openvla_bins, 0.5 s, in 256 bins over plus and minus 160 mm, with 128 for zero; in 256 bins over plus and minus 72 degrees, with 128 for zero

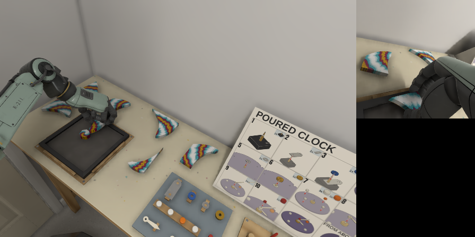R -295 5 796, -9 68 73, 97 -9 21, 34, tips 20 28 148, 31 81 150, 8 83 149, -14 52 67. Base. Camera 666, 12 -68 -73

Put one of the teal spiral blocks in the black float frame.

126 133 134 128 129 129 44 128 127 128 129 129 128 128 128 128 128 128 128 128 128 128
